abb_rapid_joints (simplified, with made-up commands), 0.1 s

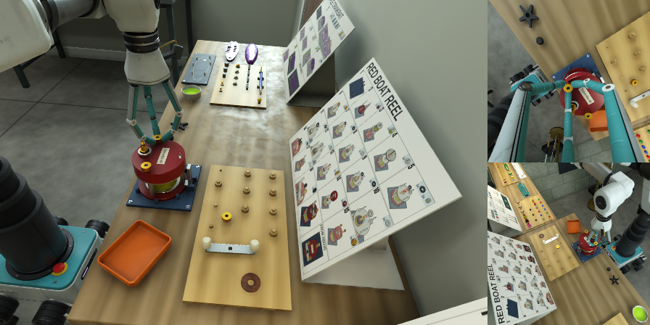R joints 113 23 -96 124 102 -82 160, 454 41 111, 0 0 -100, 48 -88 0, 14, tips 0 -14 200, 10 6 199, -14 6 200. Torso joints 260. Base. Camera 662 -470 530, -2 73 -68, 99 8 6
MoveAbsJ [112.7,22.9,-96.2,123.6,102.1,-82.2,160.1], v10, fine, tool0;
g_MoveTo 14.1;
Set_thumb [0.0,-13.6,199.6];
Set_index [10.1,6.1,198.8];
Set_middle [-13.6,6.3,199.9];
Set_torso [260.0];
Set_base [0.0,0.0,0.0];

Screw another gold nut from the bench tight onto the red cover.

MoveAbsJ [113.1,23.1,-96.6,123.8,102.3,-81.8,169.3], v20, fine, tool0;
g_MoveTo 0.0;
Set_thumb [0.0,-6.9,197.7];
Set_index [0.2,5.9,195.8];
Set_middle [-3.7,-1.9,196.1];
Set_base [-0.1,0.0,0.0];
